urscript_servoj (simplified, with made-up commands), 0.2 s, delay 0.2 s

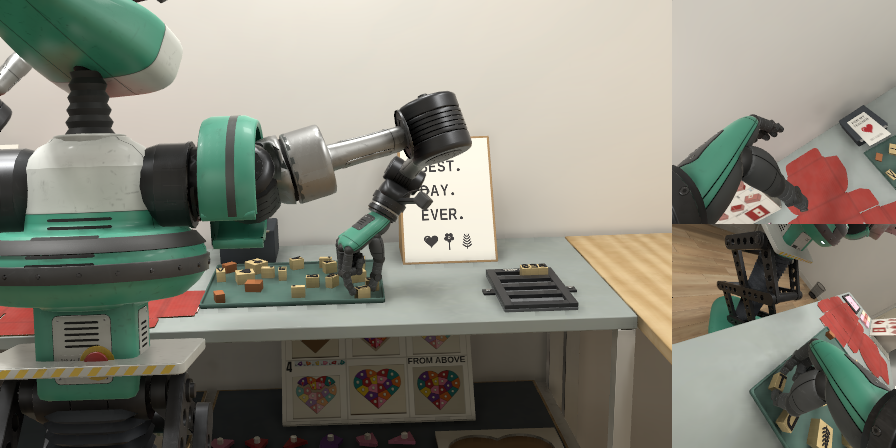R joints -26 107 15 96 138 -79 -116, 390 -385 28, 1 -1 -100, -43 90 -1, 13, tips 15 27 124, 15 67 125, 6 44 74, -10 40 66, -21 39 59. L joints 115 15 -55 73 58 -108 46, 587 50 401, 0 0 -100, -100 0 0, 96, tips 15 12 123, 21 -106 124, 4 -106 125, -13 -107 122, -28 -104 102. Torso joints 185. Base. Camera -1196 -367 551, 97 2 -25, 1 -100 -4
right: servoj([-0.4464, 1.8664, 0.2538, 1.6684, 2.4105, -1.3737, -2.0284])
right: rq_move(221)
right: set_thumb([0.015, 0.027, 0.124])
right: set_index([0.015, 0.067, 0.125])
right: set_middle([0.006, 0.044, 0.074])
right: set_ring([-0.010, 0.040, 0.066])
right: set_little([-0.021, 0.039, 0.059])
left: servoj([2.0084, 0.2647, -0.9554, 1.2731, 1.0208, -1.8851, 0.7956])
left: rq_move(0)
left: set_thumb([0.015, 0.012, 0.123])
left: set_index([0.021, -0.106, 0.124])
left: set_middle([0.004, -0.106, 0.125])
left: set_ring([-0.013, -0.107, 0.122])
left: set_little([-0.028, -0.104, 0.102])
set_torso([0.185])
set_base([0.000, 0.000, 0.0000])

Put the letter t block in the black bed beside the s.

right: servoj([-0.3978, 1.8512, 0.2453, 1.6788, 2.3987, -1.4044, -2.0046])
right: rq_move(255)
right: set_thumb([0.016, 0.038, 0.121])
right: set_index([0.017, 0.056, 0.122])
right: set_middle([0.006, 0.044, 0.072])
right: set_ring([-0.010, 0.040, 0.064])
right: set_little([-0.021, 0.039, 0.058])
left: servoj([2.0082, 0.2654, -0.9550, 1.2746, 1.0211, -1.8856, 0.7962])
